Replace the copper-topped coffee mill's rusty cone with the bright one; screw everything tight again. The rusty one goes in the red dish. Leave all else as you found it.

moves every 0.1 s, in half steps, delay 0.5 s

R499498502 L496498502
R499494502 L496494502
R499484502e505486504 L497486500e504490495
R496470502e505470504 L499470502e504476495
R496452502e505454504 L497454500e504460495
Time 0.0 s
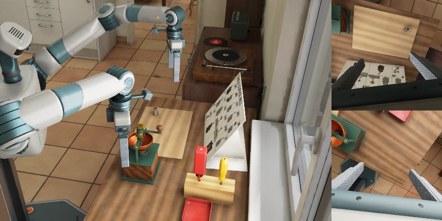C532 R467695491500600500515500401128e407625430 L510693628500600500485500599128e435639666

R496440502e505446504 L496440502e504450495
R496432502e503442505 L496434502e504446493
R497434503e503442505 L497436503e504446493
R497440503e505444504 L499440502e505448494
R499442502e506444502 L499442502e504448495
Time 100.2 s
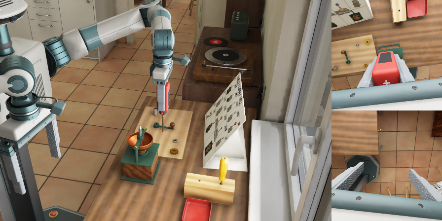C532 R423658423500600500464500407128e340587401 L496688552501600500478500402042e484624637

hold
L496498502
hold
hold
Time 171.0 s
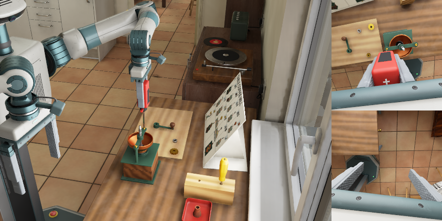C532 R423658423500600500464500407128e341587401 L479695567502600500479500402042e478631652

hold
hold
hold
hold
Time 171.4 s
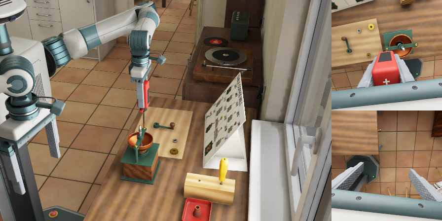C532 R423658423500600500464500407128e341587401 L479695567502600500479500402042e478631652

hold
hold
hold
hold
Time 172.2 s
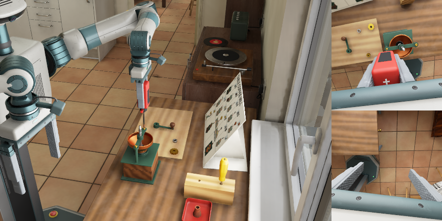C532 R423658423500600500464500407128e341587401 L479696567502600500479500402042e478632652

hold
hold
hold
hold
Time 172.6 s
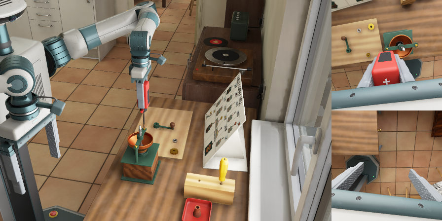C532 R423658423500600500464500407128e341587401 L479696567502600500480500402042e478632652

L499504502500498500500
L499496502500494500500
L499482502500492500500
L494468500
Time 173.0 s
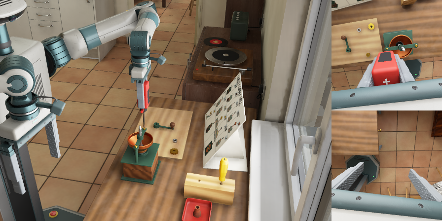C532 R423658423500600500464500407128e341587401 L479696567502600500481500402042e478632652

L484454494499498502500
L467452483500500503500e504466480
L447464460e516462453
L431480436e529458425
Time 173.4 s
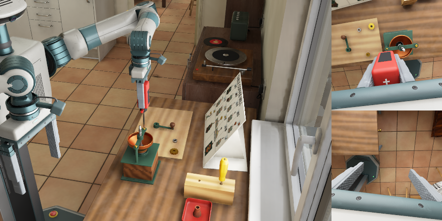C532 R423658423500600500464500407128e341587401 L479696567502600500482500402042e478632652

L435492410e540462397
L453496392e544466377
L489496386e541478378
L520496391e534488389
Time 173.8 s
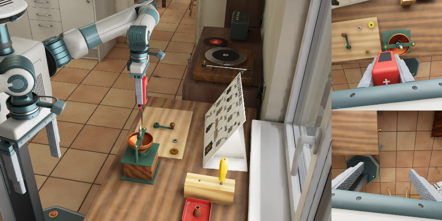C532 R423657424500600500464500407128e341587401 L476690566501600499484500401042e478629652

L533498412e523494417
L532498438
L520498467
hold
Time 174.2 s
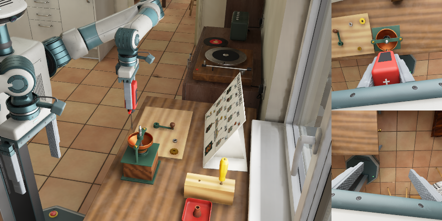C532 R423658423500600500464500407128e341587401 L467688552501600501484501401042e483622637

hold
hold
hold
L499504502498500499500
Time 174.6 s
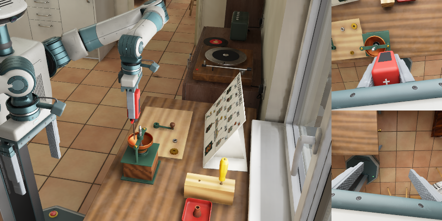C532 R423658423500600500464500407128e341587401 L472688537500600501484500401042e488620621

L496512502500500497500
L496522502
L496528502
L497528503
L497526503
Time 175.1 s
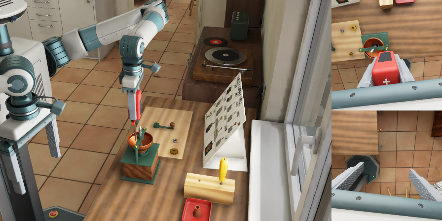C532 R423658423500600500464500407128e340587401 L473688536500600500484500401042e488620620

L497524503
L497520503
L499518502
hold
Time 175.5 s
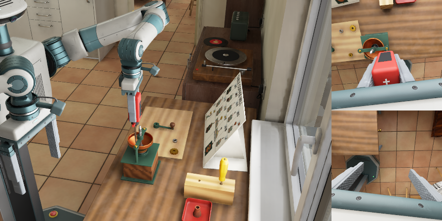C532 R423658423500600500464500407128e340587401 L473692536501600500484500401042e489622619

hold
L500516503499500502500
hold
hold
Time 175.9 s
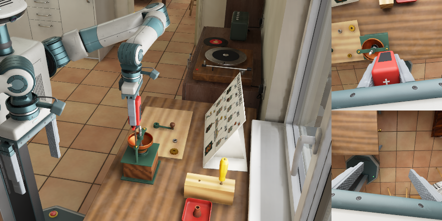C532 R423657423500600500464500407128e341587401 L472695536502600500484500401042e490623619

hold
hold
hold
hold
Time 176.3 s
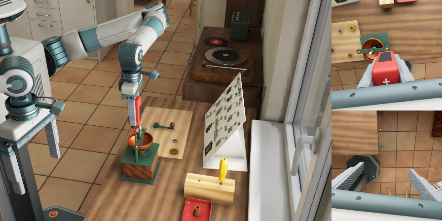C532 R423658423500600500464500407128e341587401 L472695536502600500484501401042e490624619

hold
hold
hold
hold
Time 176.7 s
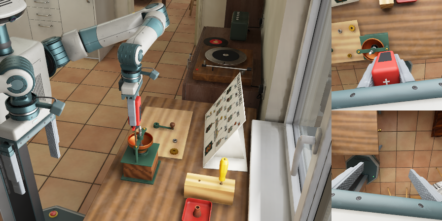C532 R423658423500600500464500407128e341587401 L472695536502600500484500401042e490624619

hold
hold
hold
hold
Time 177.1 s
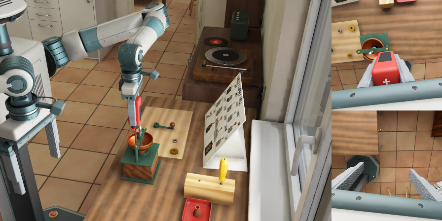C532 R423658423500600500464500407128e341587401 L472695536502600500484500401042e490624619

hold
hold
L499510502
hold
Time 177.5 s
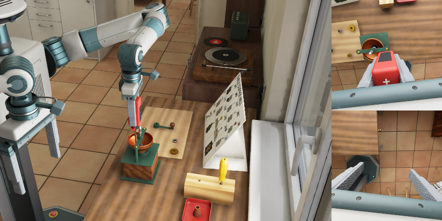C532 R423658423500600500464500407128e341587401 L472696536502600500484500401042e490624619

hold
hold
hold
hold
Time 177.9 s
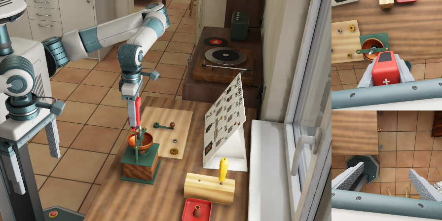C532 R423658423500600500464500407128e341587401 L472696536502600500485500401042e490624619

hold
hold
hold
hold
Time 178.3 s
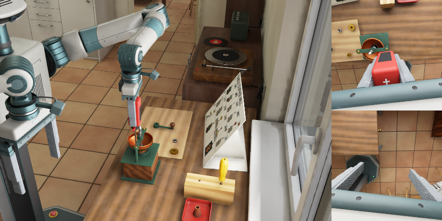C532 R423658423500600500464500407128e341587401 L472696536502600500486500401042e490624619

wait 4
L499504502498498499500
L499496502498494499500
L499482502497492500500
L502468501
L513454498499496502500
L528452495500500503500
L560466485
L593480474e506506481
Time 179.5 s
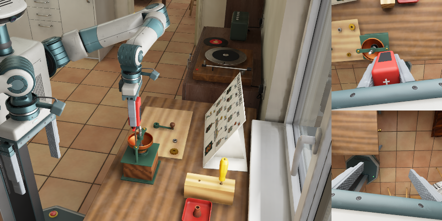C532 R423658423500600500464500407128e341587401 L472696536502600500488500401042e490624619

L617492468e509510471
L628496464
L630498464
L629498465
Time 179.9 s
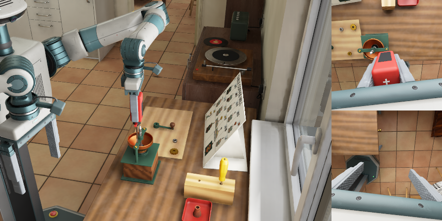C532 R423657423500600500464500407128e340587401 L475690536501600500490500401042e489622620

L629500465
L629506465
L626524466
L619544468
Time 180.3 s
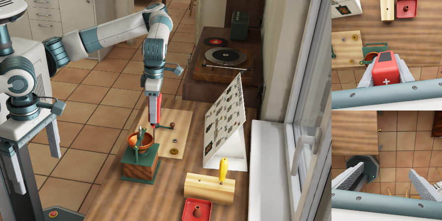C532 R423658423500600500464500407128e341587401 L493688530499600500489500401042e490623616

L603570472
L585592478
L557608485e512562458
L536614491e510562469
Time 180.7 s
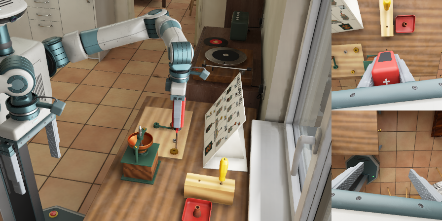C532 R423658423500600500464500407128e340587401 L515689524499600500489500401042e492626608

L517598496e507554482
L508572499e505540488
L502542501
hold
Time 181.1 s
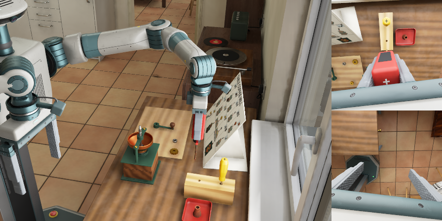C532 R423658423500600500464500407128e340587401 L531701520499600500489500401042e494633598

hold
hold
hold
L495502503498510499500
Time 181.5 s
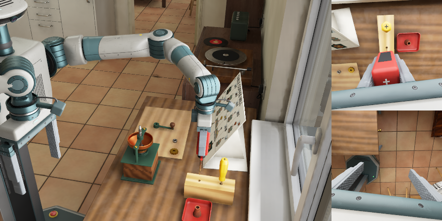C532 R423658423500600500464500407128e340587401 L535716519500600500489500401042e496642595

L493510502500520497500
L492526503500520497500
L495540503500514497500
L497558503
L499570502
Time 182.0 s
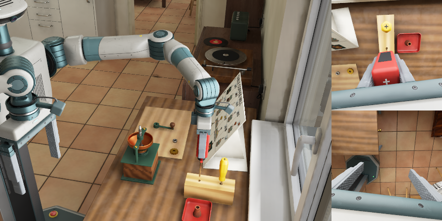C532 R423658423500600500464500407128e340587401 L535718519500600500489500401042e496643595

L499572502
L497568503
L497552503
L496536502
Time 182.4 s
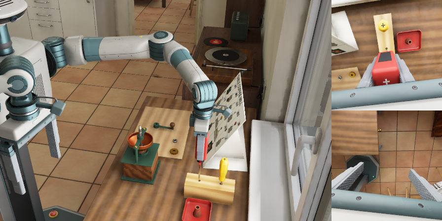C532 R423658423500600500464500407128e340587401 L534721519501600500480500402042e496645596

L499518502
hold
L499500502
hold
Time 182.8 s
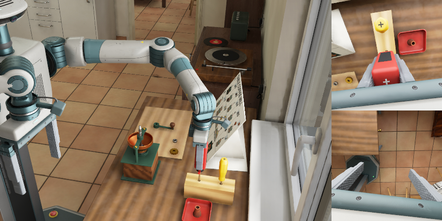C532 R423658423500600500464500407128e340587401 L534733519502600500479500402042e496651595

hold
L497498503500500500540
L497498503500500500540
L497500503500500500536
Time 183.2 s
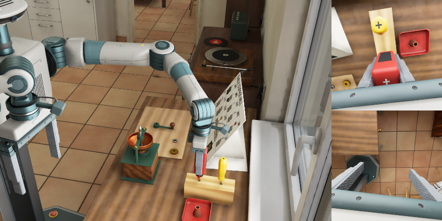C532 R423658423500600500464500407128e340587401 L534738519502600500479500402042e496654595

hold
hold
hold
hold
hold
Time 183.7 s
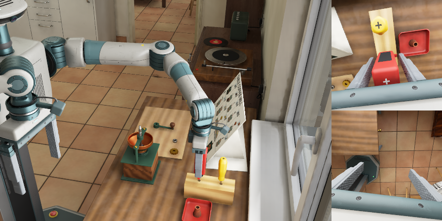C532 R423658423500600500464500407128e340587401 L534738519502600500479500402082e496654595

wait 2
L499486502
L499468502
L499434502
L499398502
L499370504
L497360503
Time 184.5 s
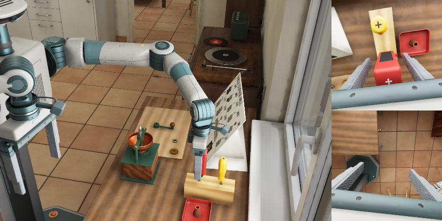C532 R423658423500600500464500407128e340587401 L534739519502600500479500402090e496654595

L493376515
L486406535
L476444569e494462563
L464474601
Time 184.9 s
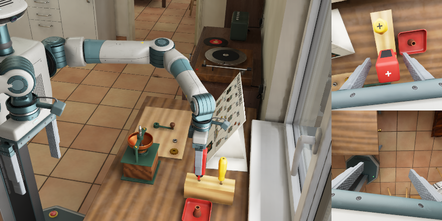C532 R423658423500600500464500407128e340587401 L534731519502600500479500402090e496650595

L455496624500500503464
L450510636
L450522639
L449532637
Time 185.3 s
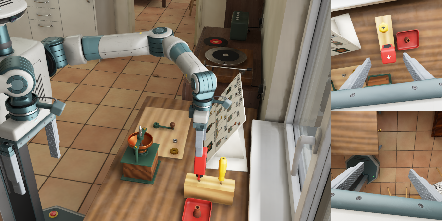C532 R423658423500600500464500407128e340587401 L533711520502600500479500402090e495640598

L450546633
L451558629500498503500
L454574619
L458588608
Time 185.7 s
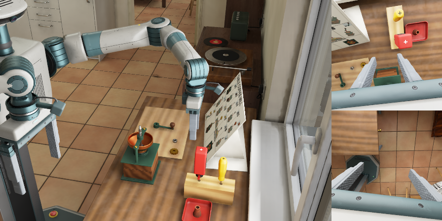C532 R423658423500600500464500407128e340587401 L527708537502600500479500402054e493637617

L465604594e465544572
L471616578
L476626559502500501500
L481632541
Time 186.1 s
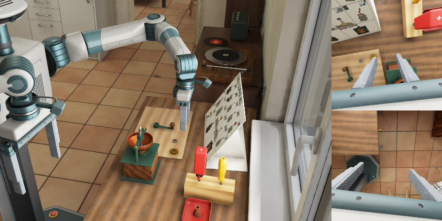C532 R423658423500600500464500407128e340587401 L520715559502600499479500402054e487641638

L487622528
L491598516
L496564507500500500500
hold
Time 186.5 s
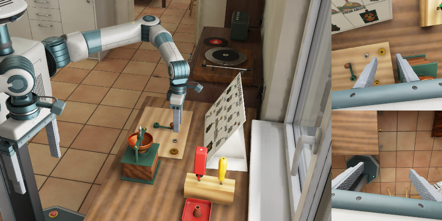C532 R423657423500600500464500407128e340587401 L514730575501600500480500402054e481648652

L497510500
hold
hold
hold
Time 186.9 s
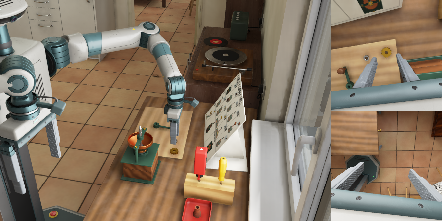C532 R423658423500600500464500407128e341587401 L511750581500600500480500402054e479657655

hold
hold
L498498499
hold
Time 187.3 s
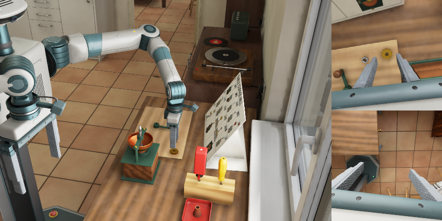C532 R423658423500600500464500407128e341587401 L511755581500600500480500402054e479659654

hold
L498510499500488500500
L500524500500476500500
L500550500500474500500e507522485
L500566500500480500500e510528479
L498562499498488499500
L497546500
L497522500498498499500
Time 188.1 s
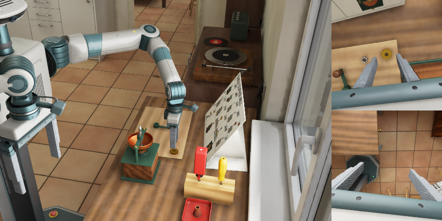C532 R423658423500600500464500407128e341587401 L511755580500600500483500402054e479659654

L497508500
hold
hold
L500498500500500500472
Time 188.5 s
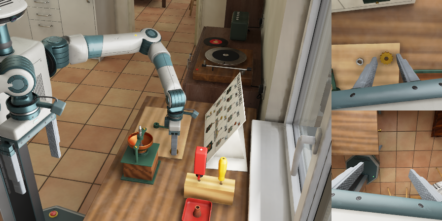C532 R423658423500600500464500407128e341587401 L512765580500600500494500400054e480663652

hold
hold
hold
L497494500
L497470500
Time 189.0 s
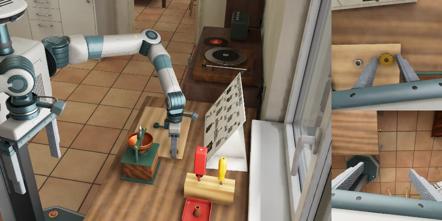C532 R423658423500600500464500407128e341587401 L511767580500600500494500400054e480664652

L497438500
L497402500500502500500
L494380498500504500500e494446516
L491368495e495442512
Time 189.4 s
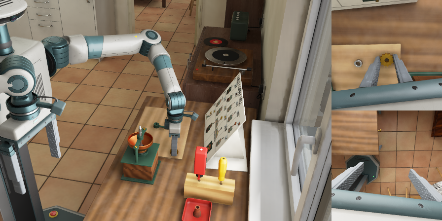C532 R423658423500600500464500407128e341587401 L512767580500600500494500400036e480664652

Re504498501 L485364490500506500500e495440509
L476364488502506501500e496442505
L467368483502508501500
L458372475502508501500
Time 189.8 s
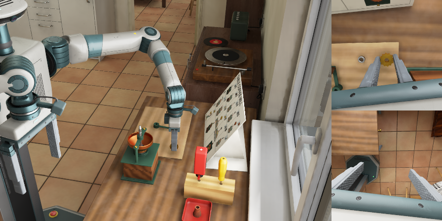C532 R423658423500600500464500407128e341587401 L511757580500600500494500400036e480661654

L448376466500508503500
L434388457500508503500
L422400450
L409416443500506500500e518454460
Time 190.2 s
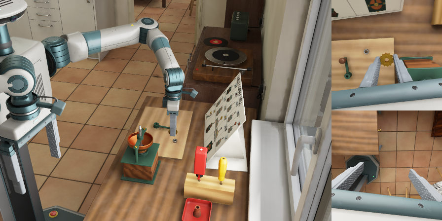C532 R423658423500600500464500407128e341587401 L509736579501600500491500400036e478652656

L400430436500508500500e523452451
L392448432e528458440
L391466428500508503500e533466428
L395484432e532474425
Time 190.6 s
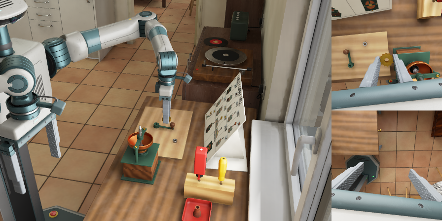C532 R423657423500600500464500407128e340588401 L501717573500600500486500401036e478644656

L407498439499506502500e529480425
L433512459
L460522476
L481522492
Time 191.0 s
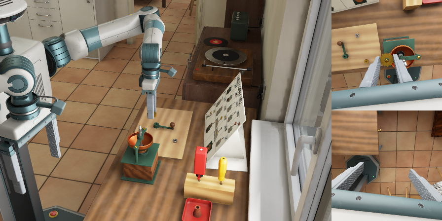C532 R423658423500600500464500407128e341587401 L485706563501600500483500401036e481636649

hold
hold
hold
hold
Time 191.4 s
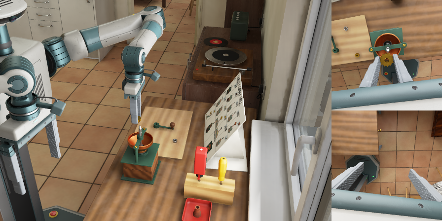C532 R423658423500600500464500407128e341587401 L472706553500600500480500402036e486632638

L507498501
L517500499
L528500498
L532502496
L527508496501500498500
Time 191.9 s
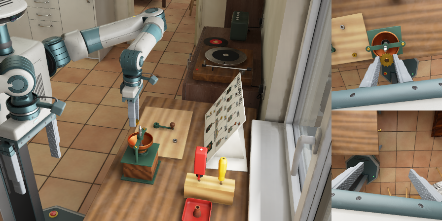C532 R423658423500600500464500407128e341587401 L470708553500600500480500402036e487634636

L514514499
L504522501
L499528502
L499536502
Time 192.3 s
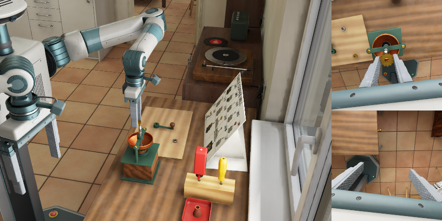C532 R423658423500600500464500407128e340587401 L473708552500600500480500402036e487634636

L499540502
L499542502
L499540502
L499536502
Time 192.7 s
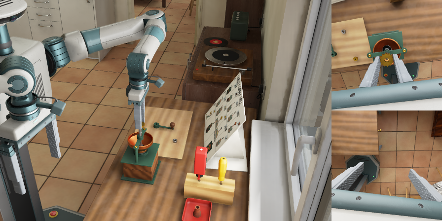C532 R423658423500600500464500407128e341587401 L476711552500600500480500402036e488636635

L499528502e503512497
L499518502
hold
hold
